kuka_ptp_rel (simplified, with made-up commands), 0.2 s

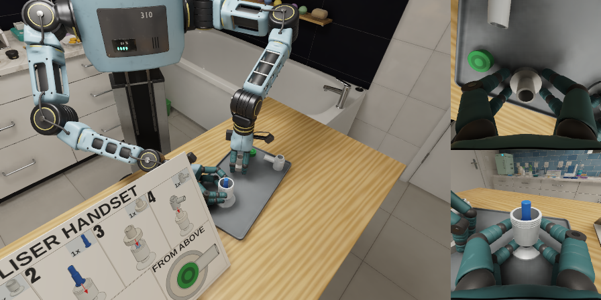R joints 36 14 -66 75 -10 -5 139, 573 119 37, 63 75 -19, 76 -65 0, 35, tips 19 -25 130, 19 26 131, -19 17 129, -19 -16 129. L joints 97 47 -120 101 -90 65 23, 466 218 18, 0 0 -100, 86 -50 0, 49, tips 19 32 131, 19 -33 131, -19 -32 131, -19 32 131. Torso joints 709. Base. Camera 1023 -103 641, -67 32 -67, 39 92 6

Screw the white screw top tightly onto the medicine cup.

R: PTP_REL {A1 0.04, A2 -0.03, A3 -0.02, A4 -0.08, A5 0.02, A6 0.03, A7 0.01}
R: GRIP(20.0)
L: PTP_REL {A1 -0.16, A2 -0.09, A3 -0.02, A4 -0.16, A5 -0.04, A6 -0.12, A7 -0.04}
L: GRIP(29.5)
L: SET_thumb({thumb_x 0.0, thumb_y -10.0, thumb_z 0.0})
L: SET_index({index_x 0.0, index_y 11.2, index_z -0.3})
L: SET_middle({middle_x 0.0, middle_y 9.7, middle_z -0.1})
L: SET_ring({ring_x 0.0, ring_y -5.2, ring_z -0.4})
